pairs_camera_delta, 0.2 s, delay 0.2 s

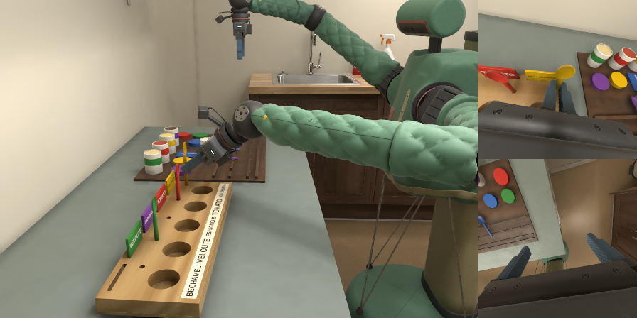R 7 -410 1554, 2 94 34, 7 -34 94, 110. L -128 20 986, -76 53 39, 24 -33 91, 7. Base. Camera 429, -1 -94 -34

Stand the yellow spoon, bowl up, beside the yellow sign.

R: position x=+0 y=+0 z=+0 | L: position x=+0 y=+5 z=+2 rotation rx=-0.1 ry=+0.0 rz=-0.1 grip=-7 | base forward=+0 left=+0 turn_left=+0.0
